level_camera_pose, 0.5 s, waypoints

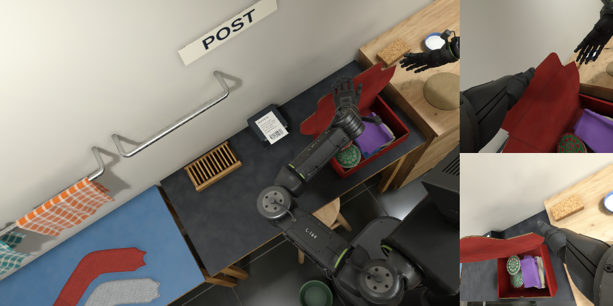R 348 1258 705, -75 36 -56, -20 68 71, 25, tips 47 87 62, 23 121 81, 4 129 85, -15 122 82, -34 104 70. L 150 1209 587, 16 97 20, 7 19 -98, 25, tips 47 -87 62, 22 -121 81, 3 -129 86, -15 -123 80, -33 -103 72. Base. Camera 1502, -18 92 35, 98 19 0
R587814426425536444480568571025t500500500i500500500m500500500r500500500l500500500 L537802397516597520507519402025t500500500i500500500m500500500r500500500l500500500 B500500500

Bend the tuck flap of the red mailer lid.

Ri500499501 L539803394516597519507519402025i500499499r500500501
